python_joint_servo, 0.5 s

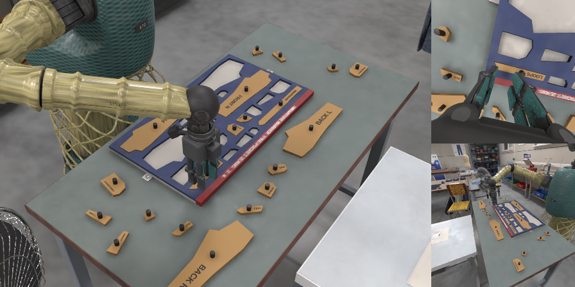R joints 125 59 51 105 -75 -78 -136, 714 -381 56, 0 0 -100, 9 100 0, 32. Torso joints 490. Base. Camera 1214 -1047 996, -40 58 -71, 83 56 -1
arm.servo_j([2.181, 1.022, 0.890, 1.836, -1.308, -1.358, -2.368])
arm.gripper.move(0.032)
torso.move(0.490)
base.move(0.000, 0.000, 0.000)

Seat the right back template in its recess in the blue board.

arm.servo_j([2.123, 0.978, 0.874, 1.540, -1.262, -1.366, -2.216])
